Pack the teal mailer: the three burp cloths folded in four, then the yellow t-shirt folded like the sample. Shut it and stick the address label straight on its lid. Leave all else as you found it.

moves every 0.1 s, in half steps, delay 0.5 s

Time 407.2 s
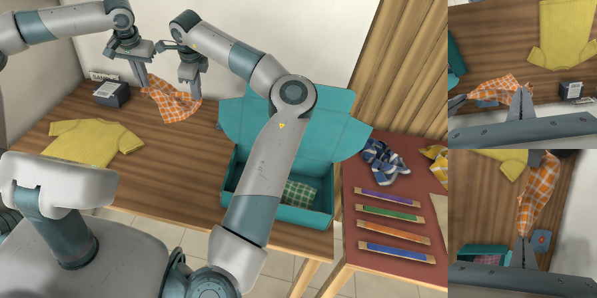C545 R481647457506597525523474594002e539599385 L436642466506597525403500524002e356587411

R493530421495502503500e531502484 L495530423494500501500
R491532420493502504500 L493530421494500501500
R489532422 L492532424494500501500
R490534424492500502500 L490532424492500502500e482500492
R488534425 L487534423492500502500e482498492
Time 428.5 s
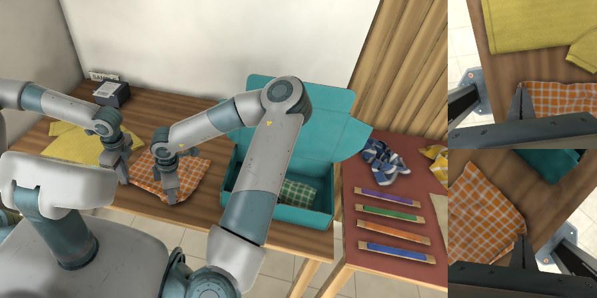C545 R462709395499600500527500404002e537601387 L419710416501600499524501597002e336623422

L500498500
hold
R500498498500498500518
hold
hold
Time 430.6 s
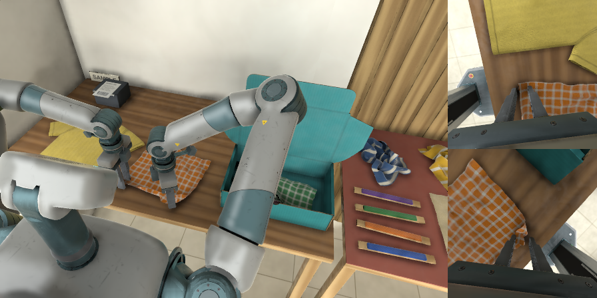C545 R461710396501600499528499404036e534601388 L418710414500600499524501597030e336623422

hold
L500500492
hold
hold
hold
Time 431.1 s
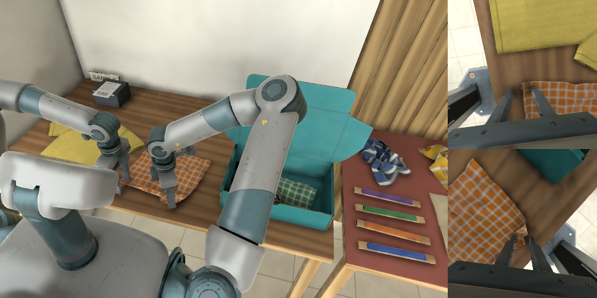C545 R461710396501600499528499404036e534601388 L417711411500600499524501597050e336623422

R502466500502486501508 L501472498
R502436500503472503500 L504448499
R504428501503460503500 L504440501502500500500
R506446501500456502500 L505452503
R507466502500456500500 L505466505
R508476506500456500500 L506472509500502502500
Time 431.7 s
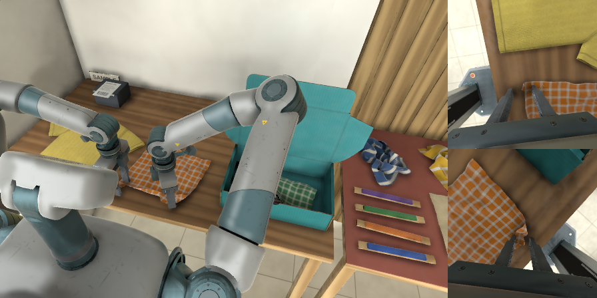C545 R461710396501600499529499404036e534601388 L417711410500600499524501597050e335623422

R510478508500456500500 L506476509
R515480509500456500503 L504476509
R515480509500456500500 L505478511500502500500
R515482511500456500500 L505480513
R517484510502456500500 L506482515
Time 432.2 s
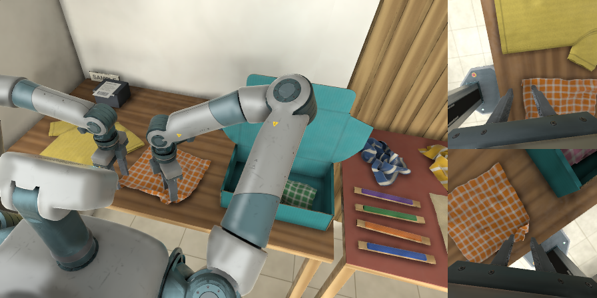C545 R462698397500600500555501416044e540598384 L418701411500600500524500597050e335618420

R517486512502456500500 L506484517500502500500
R517488512502456500500e517512496 L506486517
R518490514500456500500e516514498 L506488517e506492501
R520490514500456498500 L506490517500502500500
R520492514500456500503 L508490515
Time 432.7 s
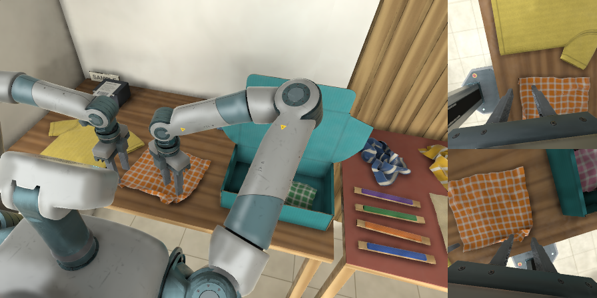C545 R464694399500600500578500438047e544601383 L418697414500600500526500597050e335616419

R517494512500456500500 L508492515502502500500
R518494514500456500500 L506492515502502500500
R515496513500456500500 L506494515
R515496513500456500500 L506496515500502500500
R513498511502456500500 L508498515500504500500
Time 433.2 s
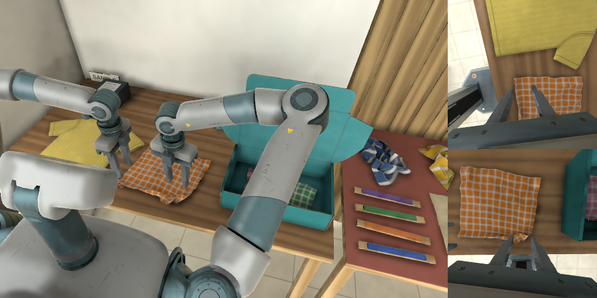C545 R468692402500600500594500466048e548604382 L420695418500600499527501596050e336615419

R513498511502456500500 L507498513
R513500509500456500500 L507498513
R513498509500456500500 L505498511500502500500
R513500511500456500500 L505498511
R513500511502454500500 L505500511500504500500
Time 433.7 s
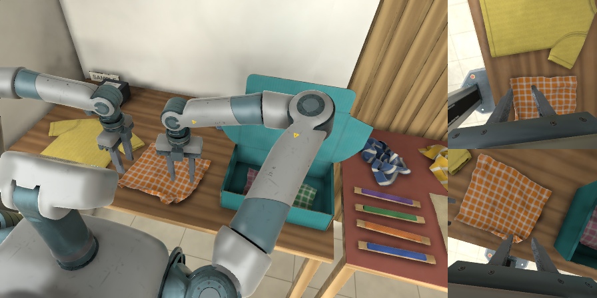C545 R471691405500600500600500498050e552608382 L421694422500600500528500596050e337615420

R513502509500454500500e508516500 L505500513
R513502509500454500500 L507500513
R513502509500456500500 L507500513502502500500
R513502509500456500500 L507500511
R513504511500456500500 L505500511500502500500
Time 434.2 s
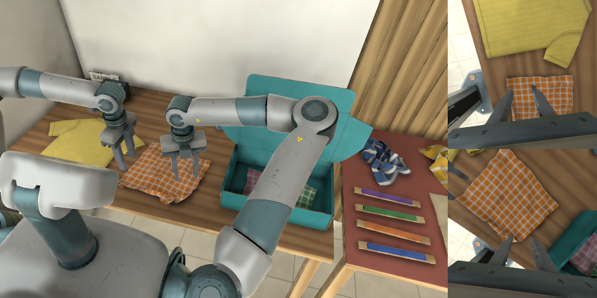C545 R474692408500600500595500530050e554612383 L422694424500600500530500595050e338616421

R511504512500456500500 L505500511500502500500
R511506512502456500500 L507502511500504500500
R511506510502456500500 L507504511
R513508509502456500500 L507504511
R511510510500454500500 L507504513500502500500
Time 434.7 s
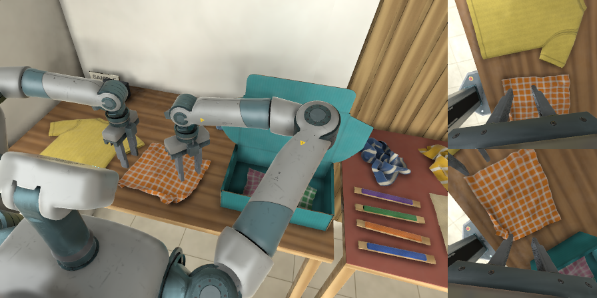C545 R477692410500600500580500560050e556615383 L423694428500600500532500595050e339617421

R511510512500454500500 L507506513
R511510510500458500500e505516503 L507506511500504502500
R508508506500470500500 L504504507
hold
L500498500502500500500
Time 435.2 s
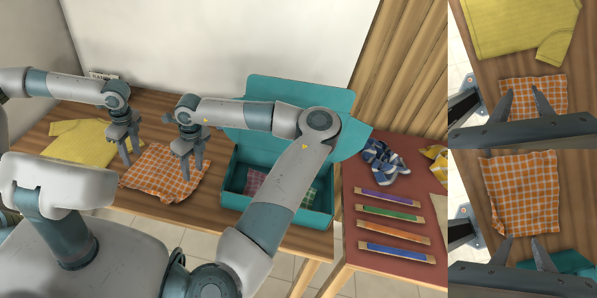C545 R479694413500600500557500582050e558620383 L425695430500600500534500594050e341618422

L500498498
hold
hold
R490516492500502500500 L499516504500502500500
R480534486500504500500 L500534510500504498500e504520507
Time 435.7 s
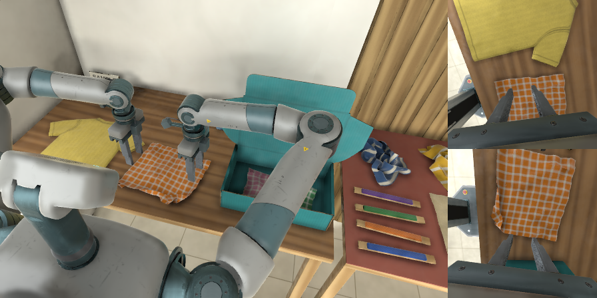C545 R481696415500600500536500593050e559622383 L426696432499600500535501594050e342618423

R477550483500506500500 L499550513500506498500
R480554486500506500500 L501552512500506498500
R489552490 L499550506
R494548493 L500546500
R499532496 L500532498
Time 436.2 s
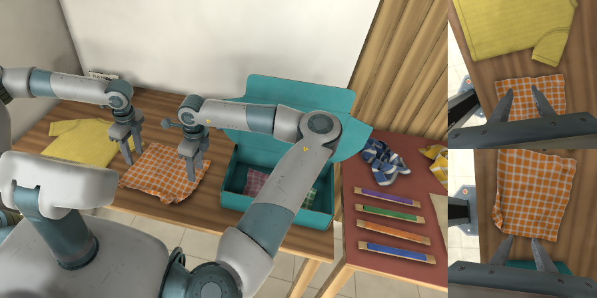C545 R480697415500600500536500593050e558623384 L425697433500600500536500593050e342619424

hold
R501504498
L501498498
L501498498
hold
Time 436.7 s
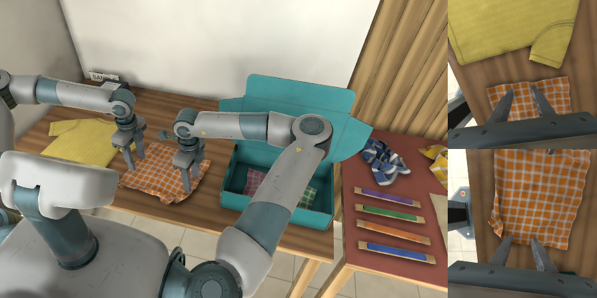C545 R477708413500600500539500592050e557629387 L425708435500600500539500592050e342625425

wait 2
R500504500 L500504498
R500510500 L500510498
R500516500 L500516498
R500516498 L502516500
R500514498 L501512498
R500512498500500500493 L502512500500500500493
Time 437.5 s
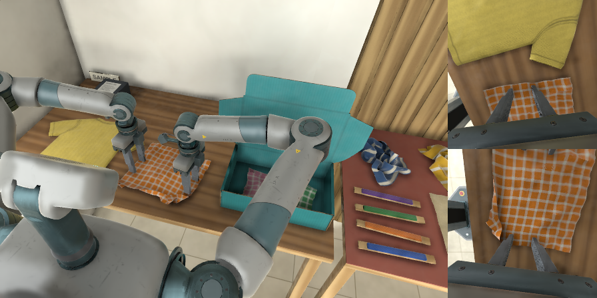C545 R477710413500600500539500592050e557629387 L425710435501600500539500592050e342626426

R500510498 L502510500
R500508498 L500508500
R501506498 L500506500
hold
R501504498
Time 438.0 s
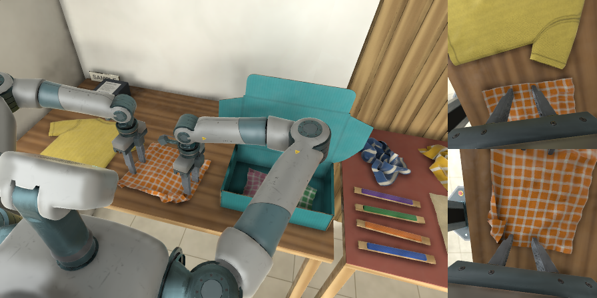C545 R477711413500600500539500592050e557631388 L425711435500600500539500592048e343627426

R500504498500500500493 L500504500500500500493
hold
hold
L500504498
hold
hold
